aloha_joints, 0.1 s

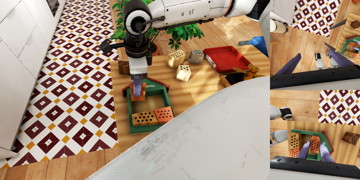R joints 102 54 -105 118 -86 83 1, 395 -227 870, -1 0 -100, 88 -47 -1, 42. L joints 127 30 -100 83 -60 103 -127, 461 158 1112, 0 0 -100, 0 -100 0, 128. Torso joints 307. Base. Head -34 52. Camera 132 -42 1269, 51 -34 -79, -56 -83 0
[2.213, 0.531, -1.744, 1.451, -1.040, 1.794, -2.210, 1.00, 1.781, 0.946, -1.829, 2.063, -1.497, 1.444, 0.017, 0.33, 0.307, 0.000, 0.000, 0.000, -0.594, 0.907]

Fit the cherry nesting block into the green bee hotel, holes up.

[2.217, 0.527, -1.742, 1.441, -1.037, 1.801, -2.213, 1.00, 1.776, 0.936, -1.876, 2.061, -1.524, 1.397, 0.022, 0.25, 0.303, 0.000, 0.000, 0.000, -0.594, 0.907]
